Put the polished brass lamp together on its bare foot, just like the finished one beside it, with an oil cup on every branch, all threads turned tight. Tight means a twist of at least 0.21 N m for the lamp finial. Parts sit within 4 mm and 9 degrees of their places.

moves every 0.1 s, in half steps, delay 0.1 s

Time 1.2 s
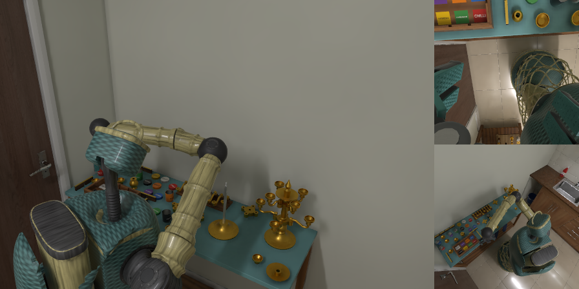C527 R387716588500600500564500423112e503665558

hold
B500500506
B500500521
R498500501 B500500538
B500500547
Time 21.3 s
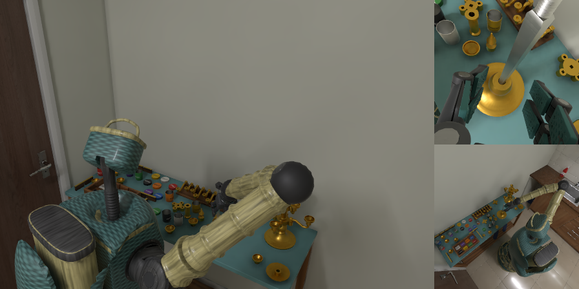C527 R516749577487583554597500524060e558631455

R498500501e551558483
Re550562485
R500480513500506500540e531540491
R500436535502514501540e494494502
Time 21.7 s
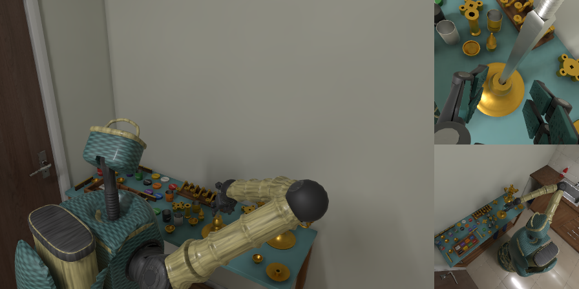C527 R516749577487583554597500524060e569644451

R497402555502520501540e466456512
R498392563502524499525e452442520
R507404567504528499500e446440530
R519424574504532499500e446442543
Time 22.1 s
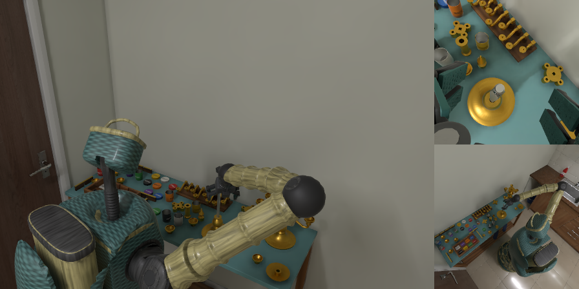C527 R516731587494583556599500510105e564638453

R533458576504534499500e446448557
R545500576506536498500e449458573
R556540571506534498500e458470583
R561572559506530498500e468484591
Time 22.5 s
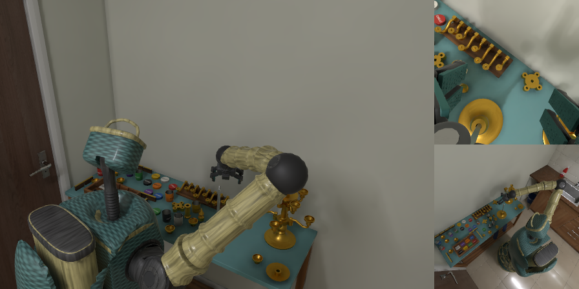C527 R523721603509581558599500485105e553627466

R563592550504528499500e479500594
R563600544504526499500e494518593
R562602542503524497500e500530594
R559602539503524497500e502534593
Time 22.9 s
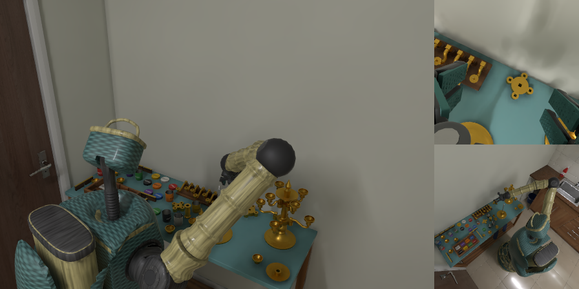C527 R537739615521579557593500464105e550627485

R554596536503522497500e510544585
R547582532503518497500e520552569
R536564523501514498500
R525544514502510499500
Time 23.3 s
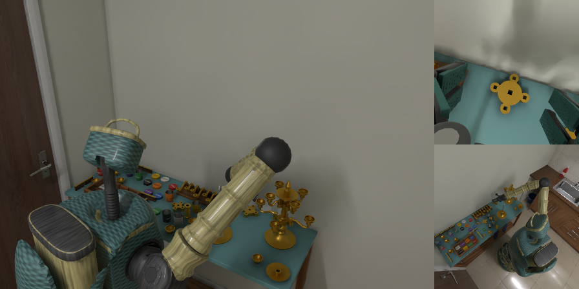C527 R548758623531578554587500450105e552636503

R512524507502506499500
R505510503
hold
hold
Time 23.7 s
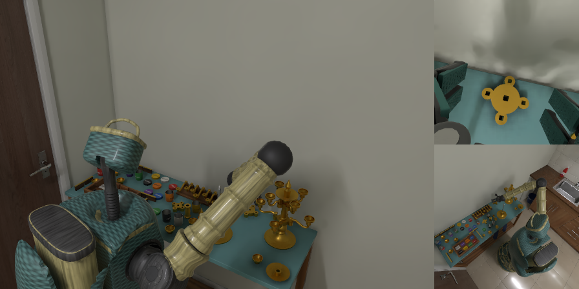C527 R552764625534577553584500446105e554641507

hold
R507512504
R515528508
R522552510
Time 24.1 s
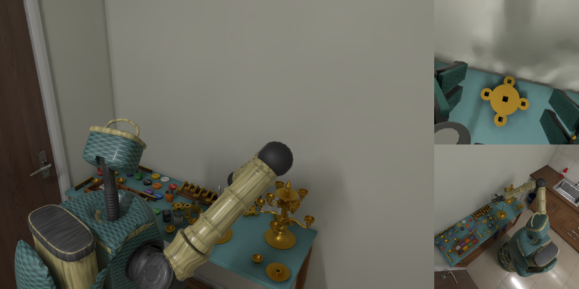C527 R553766626534577553584500446105e554642508

R522566512
R517568510500500500500
R507558504
R500538500
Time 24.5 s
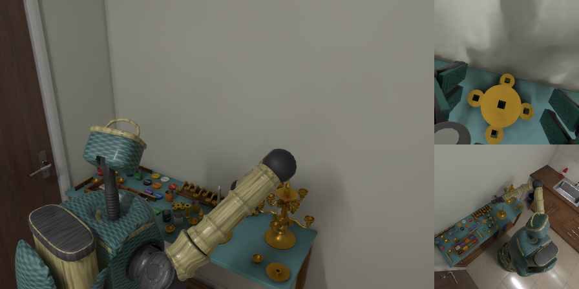C527 R557778628534578553584500446105e559651513

R498518501
R500506500
R500504500500500500460
R500502500500500500460
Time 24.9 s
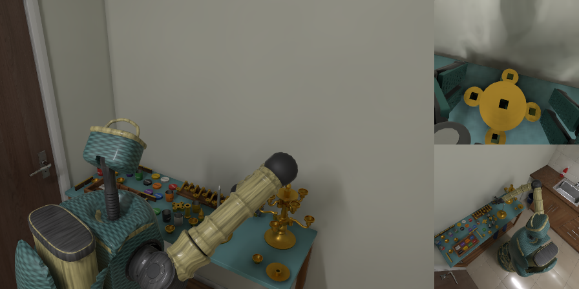C527 R557784628534578553584500446105e562656515

R500500500500500500460
R500500500500500500490
R500498500500500500490
R500494500500500500490
R500488500
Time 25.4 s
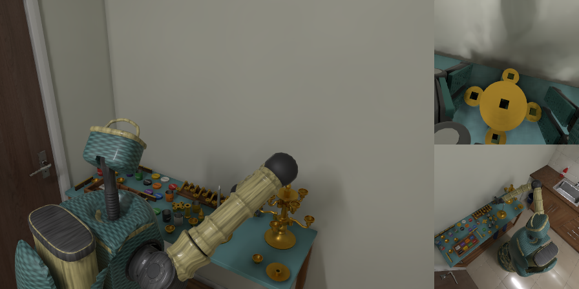C527 R557784628534578553584500446095e562656515

R500478500
R498466499
R498452499
R498434499
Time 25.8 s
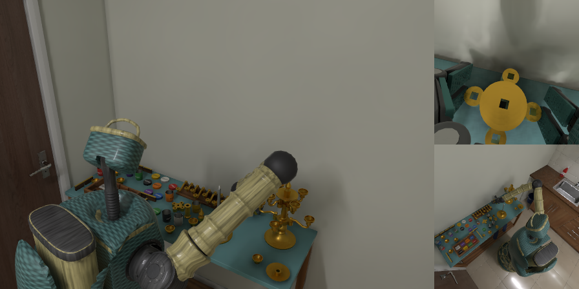C527 R557779628534578553584500446095e561653514

R495410497498502501500
R491390492498506501500
R481382476496516501500
R470388461493528504500e442424459
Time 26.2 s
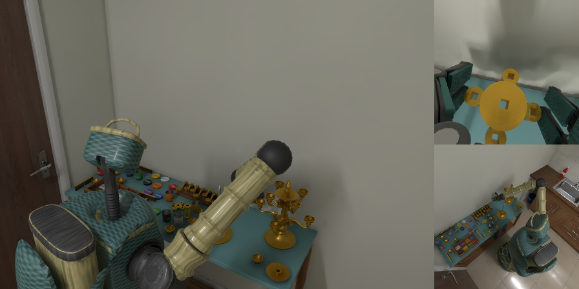C527 R556760626535578551582500443095e553641508

R459400445490540507500
R449410434488548510500
R443416427489552512500e444444464
R441416426489552514500e453454460
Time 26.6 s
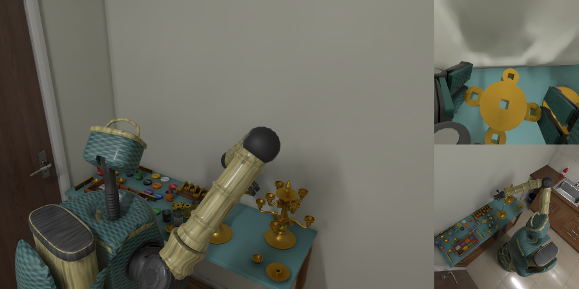C527 R547740614543583534561500421095e540625499

R445418426490552515500e457458459
R445418426492554515500e456460457
R441418426494554516500e457462454
R438422424494554516500e460466449
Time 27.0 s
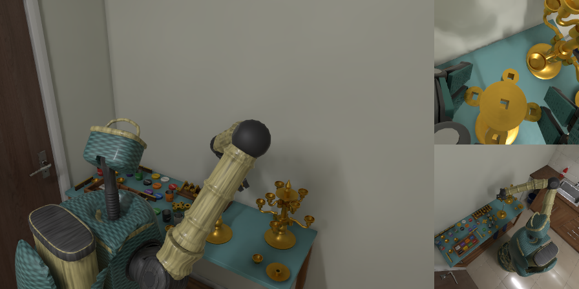C527 R537725600543589515532501405095e530615489

R437426420497554518500e461468445
R437432419497554518500e470474440
R437438419499552517500e509494437
R438446422501550516500e550518437
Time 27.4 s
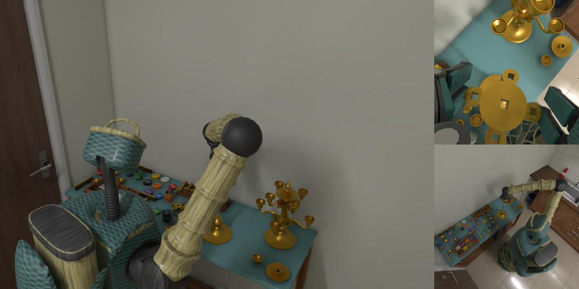C527 R521708582533594497488500401095e522608477

R449458434502544514500e566530447
R459468445501534510500e564532463
R470478463500522508500e547526476
R481486478499514504500e530518487
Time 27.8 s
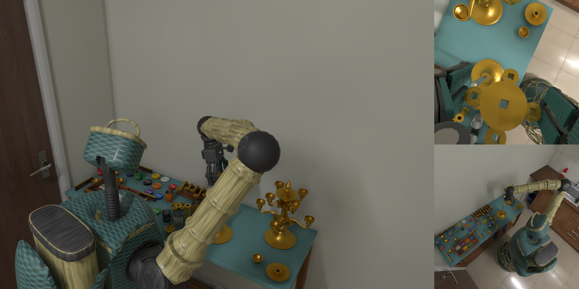C527 R511700568523597491461501408095e533612465

R491494490499508502500
hold
R498496501
hold
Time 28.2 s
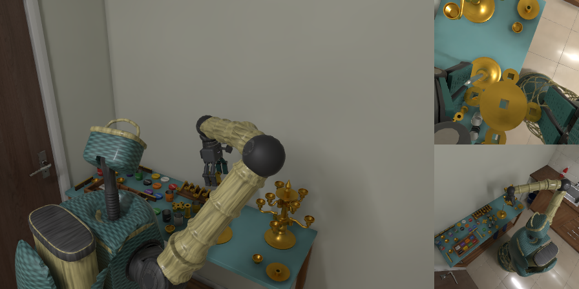C527 R509700566521597489457499410095e537615463

hold
R502500508499500496500
R503506518497498488500
R508518535491498478500
R513526550487496468500e442478594
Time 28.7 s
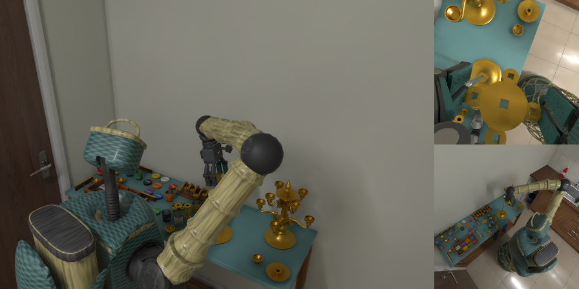C527 R510700567523597489457500410095e535613466

R515532558483496463500e433484611
R515534558485496463500e428490611
R511532545489496468500
R507528529491496478500
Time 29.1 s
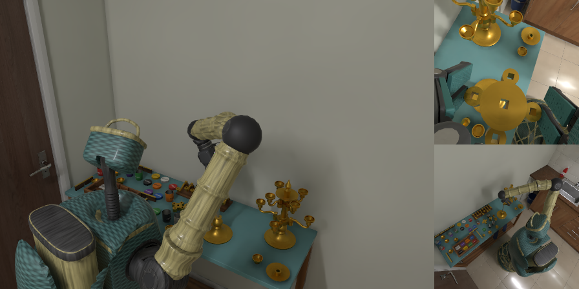C527 R514708579547585478459500409095e521610488

R504528513
R502528506499498496500e499508523
R500526500
R498522499
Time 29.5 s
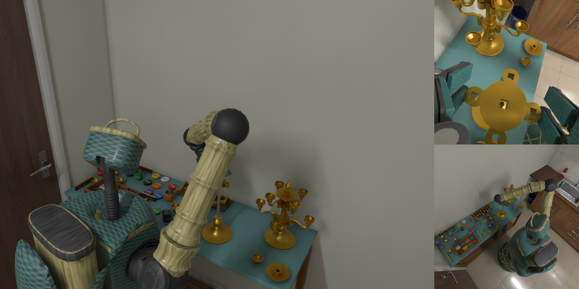C527 R515714584557579476461500408095e515611498

R498520499
R498522501
R498528501e507510517
R496536501501500502500e510512520
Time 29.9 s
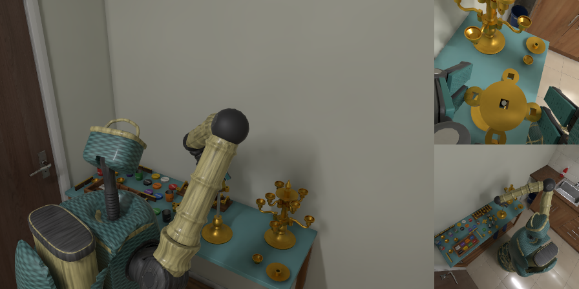C527 R515720583557578476461500408095e515612501

R496550501e508514529
R496564499e507518538
R496574499e505524544
R496576501e505526546
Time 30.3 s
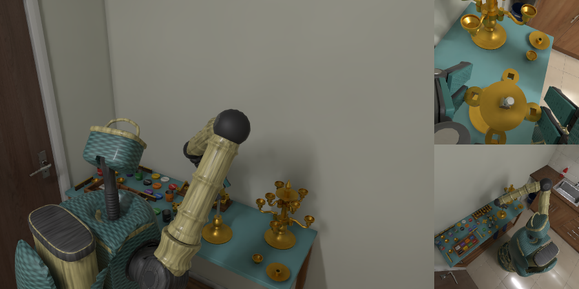C527 R515729583557579476461500408095e517615508

R496574499e505528546
R496574499e503530547
R496570499e503530545
R496562499e504528541
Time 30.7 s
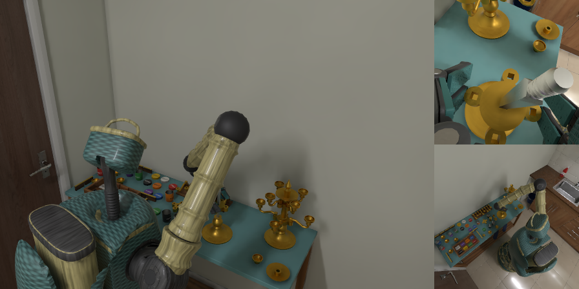C527 R515748583557579476461500408095e517621518

R496544499e503520530
R496526499e503514518
R496508499
hold
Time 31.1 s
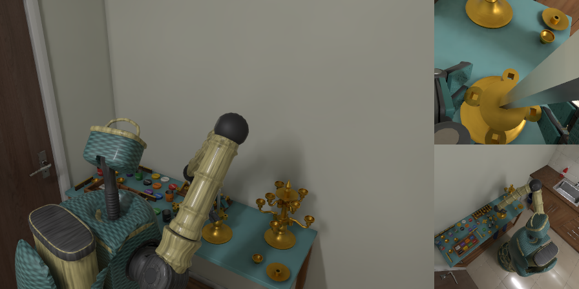C527 R515758584557578476461501408095e518625525

hold
R498498501500500500500
hold
hold
hold
R498496501
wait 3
R500500500500500500510
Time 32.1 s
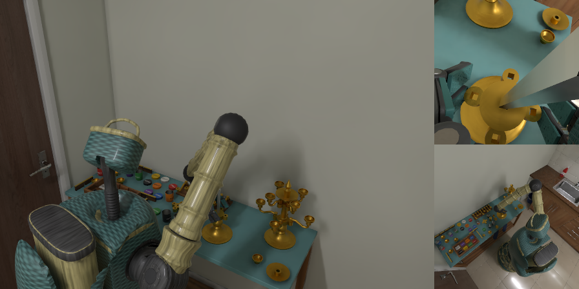C527 R515758584557578476461501408095e517625525

R500500500500500500509
hold
hold
R498498501
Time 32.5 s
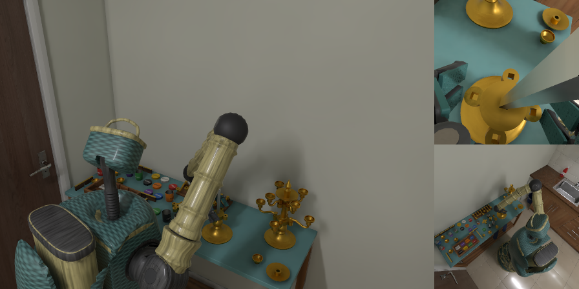C527 R515758584557578476461501408105e517625525

R488492503
R479480506499500502500
R464456513e486486487
R452436520500498500500e478478481
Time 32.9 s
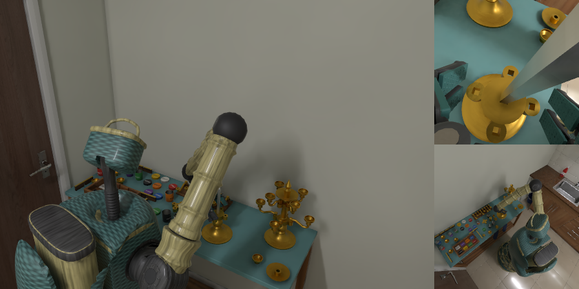C527 R513756584557579476461500408105e516624524

R443430527502490501500e475476480
R443440531502480506500e484480480
R454466534501466510500e505492482
R466496533501452512460e528504483
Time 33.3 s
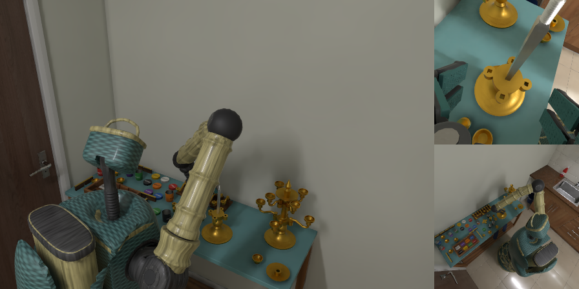C527 R502743590557580481468501405105e512619520

R474518533503438516460e554514484
R476530532500428521460e574524482
R477536530496424522460e585536484
R480542525496422522475e594548485
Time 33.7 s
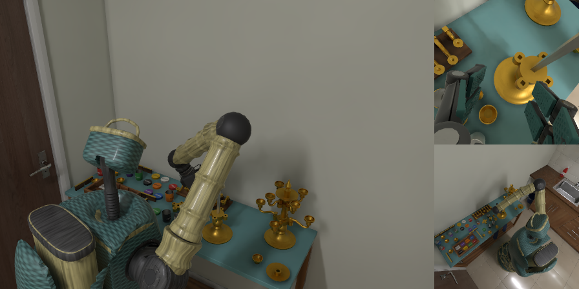C527 R495745597550586505511499401063e521622517

R481544522494424521500e595556489
R484546517490426517500e592564494
R486542515490436515500e578562496
R489534512493450512500e560552499
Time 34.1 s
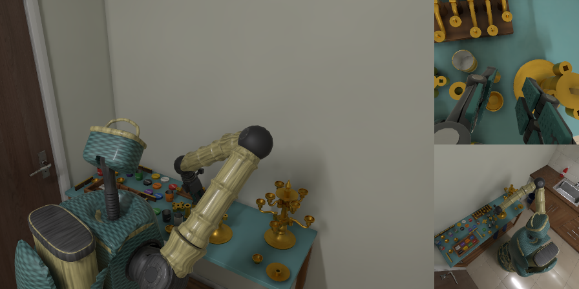C527 R491754602530593522562499422039e540633515

R493522506494466508500e542538500
R497514503497478503500
R499506502499490502500
hold
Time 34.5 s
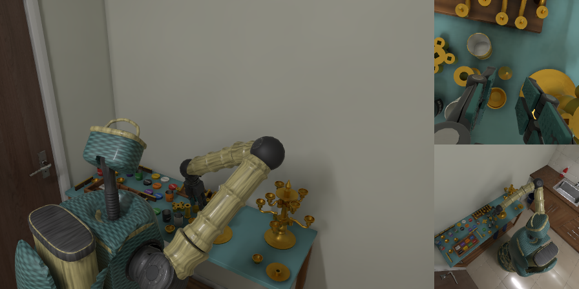C527 R490759604518595524581500442039e549641516

hold
R500502500500500500497
R501514504
R504526507
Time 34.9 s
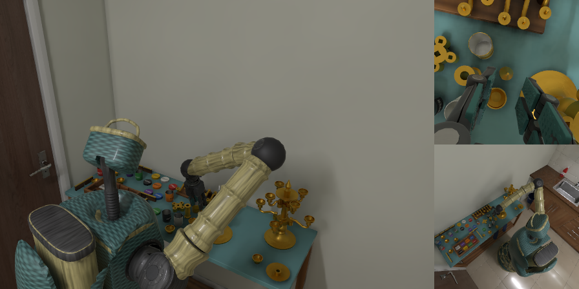C527 R490759604517596524582500443039e550642515

R508542512e503522526
R508554514e505530532
R508556514e503528530
R507548510e502524527
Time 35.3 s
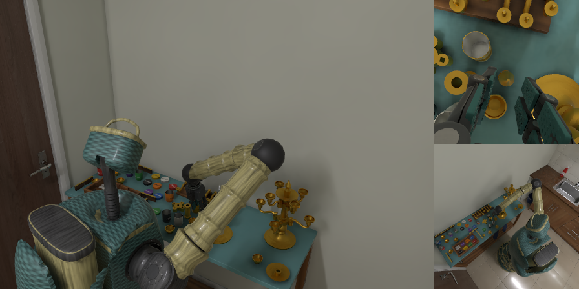C527 R491768606517596524582500443035e550646520

R507538508e500520523
R505532509e501518518
R504522505
R502510501
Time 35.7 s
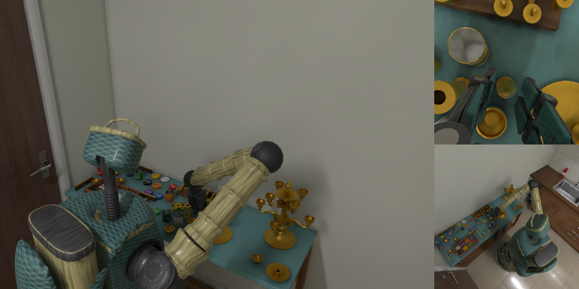C527 R493777608517596524582500443036e550651526

R500502500
R498500501500500500464
hold
R500500500
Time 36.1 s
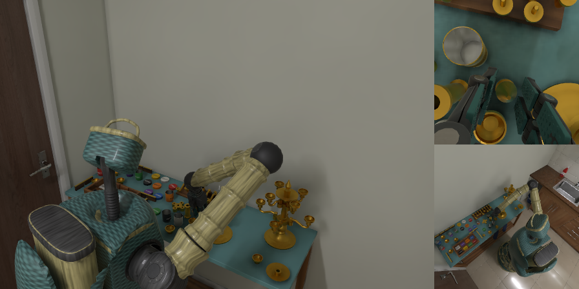C527 R493778609517596524582500443032e550652526

hold
hold
R499496498
R497490497
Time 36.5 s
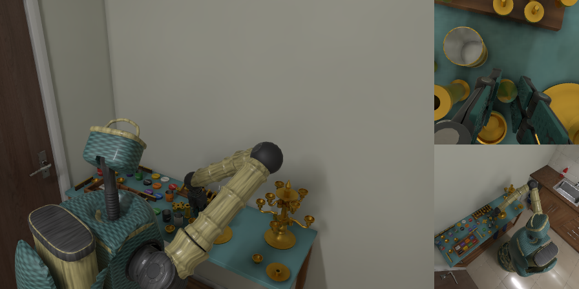C527 R493778609517596524582500443024e550652526

R496480495
R496470493
R493454490e499478475
R489440484e501472466
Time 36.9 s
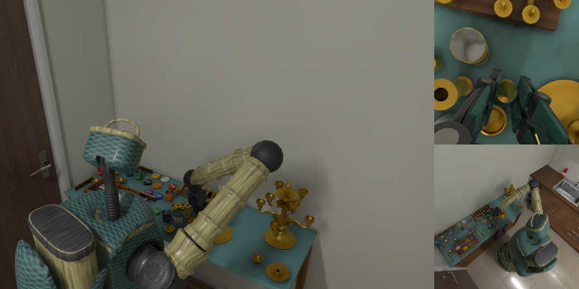C527 R492774607517596524582500443024e550649524

R483428478e498464459
R478424467e493458454
R466450447e489462462
R458482427e486470473
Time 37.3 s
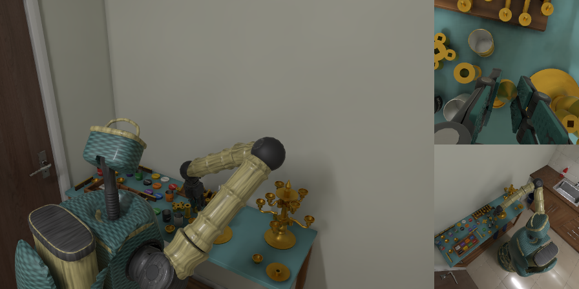C527 R488759602517596525582500443024e549642516

R450510415e482474487
R447526411e477480499
R456540427e478492517
R470550448e484506530
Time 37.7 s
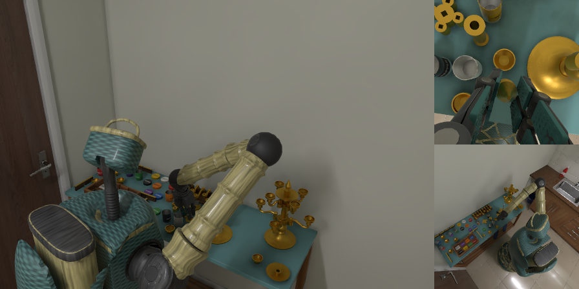C527 R477762584517595525582500443024e545636512

R483558472e489518541
R492560488e492526544
R496546495e494522535
R499530498e497516524
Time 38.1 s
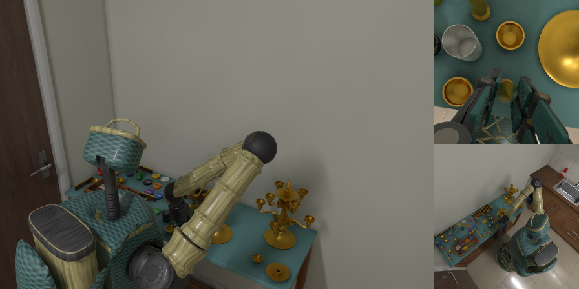C527 R474774579517596524582500443024e543639520

R499516498e498510513
R500510500e498508509
R500506500
hold
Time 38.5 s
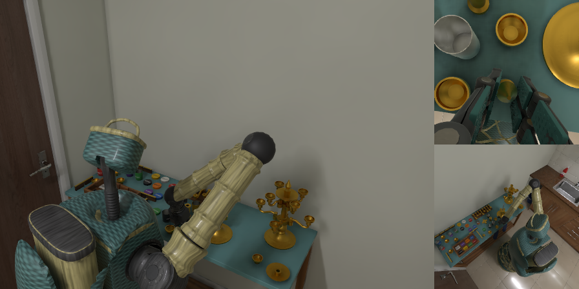C527 R474778578517596524582500443024e542641524

hold
R498500501500500500512
hold
hold
hold
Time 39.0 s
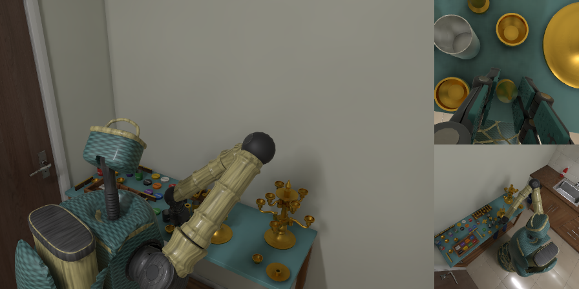C527 R474778579517596524582500443036e542641524

R500498500
R499486496
R495468491
R489438484e497464453
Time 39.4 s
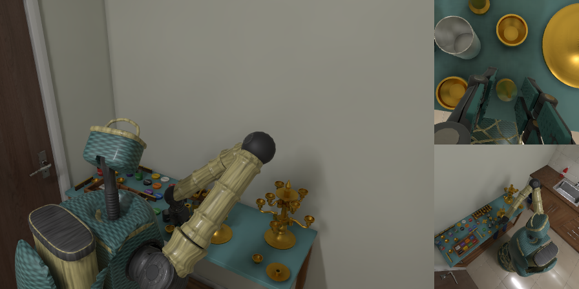C527 R474776578517596524582500443036e542641523

R486416479e498456436
R489410482e503458430
R493418496e507472440
R507440525496498501500e517494464
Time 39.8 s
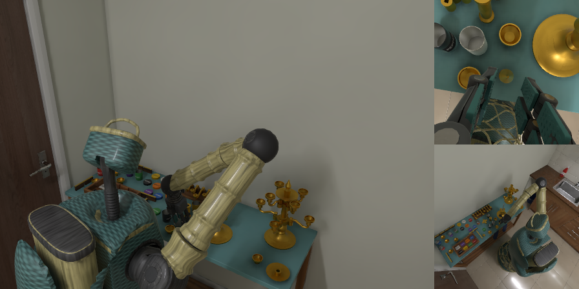C527 R472759574517595525582501443036e542632511

R525462555494498502487e524514489
R541480584495496504500e530530510
R549488602495496504500e532540524
R553496610495496504500e527548536
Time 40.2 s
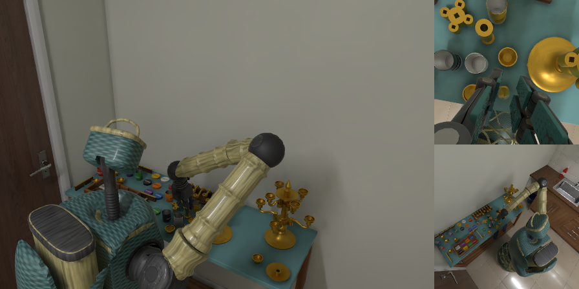C527 R478752588514597522583500445023e547634507

R553506611495496504500e521550544
R553514611495496504500e517552551
R553520611495496504500e514556554
R553526610497496503500e510558555
